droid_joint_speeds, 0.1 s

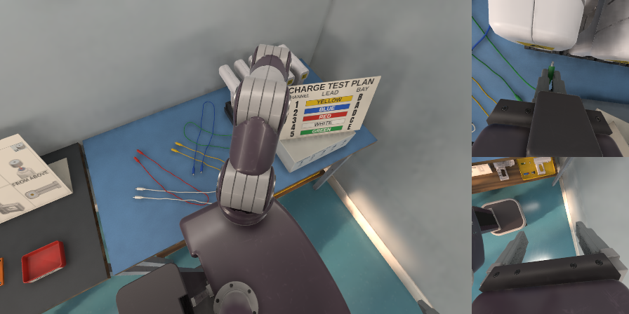R joints 14 -15 3 147 37 37 51, 302 -166 452, 32 29 -90, 95 -11 30, 94. L joints 51 50 44 64 -60 14 96, 322 581 109, 0 33 -94, 100 -1 -1, 11. Torso joints 857. Base. Head 63 63. Camera -31 58 932, 21 40 -89, 89 -45 0

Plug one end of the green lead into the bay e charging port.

[-0.02, -0.02, -0.01, 0.02, -0.01, 0.00, 0.02, 0.00, 0.01, 0.01, -0.01, 0.00, 0.00, -0.01, -0.01, 1.00, 0.000, 0.011, 0.009, 0.00, 0.00, 0.00]
